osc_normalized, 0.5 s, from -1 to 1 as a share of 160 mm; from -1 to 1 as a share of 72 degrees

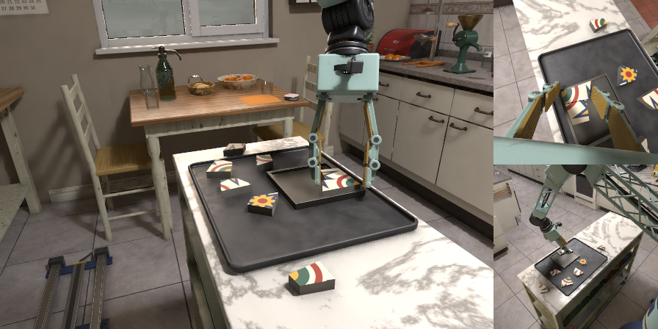R 806 25 50, -22 -40 -89, -88 48 0, 84. Camera 435 -531 365, 27 88 -40, 95 -31 -4

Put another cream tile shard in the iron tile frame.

[-0.001, 0.000, 0.090, 0.000, 0.000, 0.000, 0.09]
